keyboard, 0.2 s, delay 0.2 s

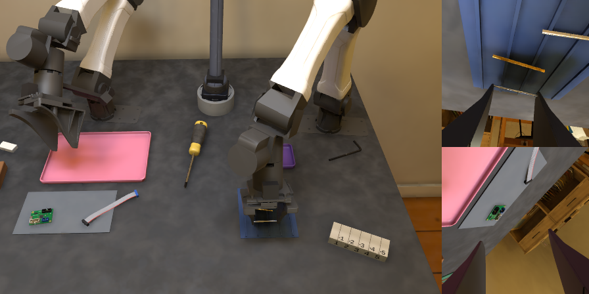R -334 627 612, 0 59 -81, 79 -50 -37, 75. L 90 713 482, 4 87 -48, 100 -2 3, 49. Camera 1497, 0 72 69, 100 0 0

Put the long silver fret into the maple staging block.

L> d21 r22 s11 i5 q9 j4 x10
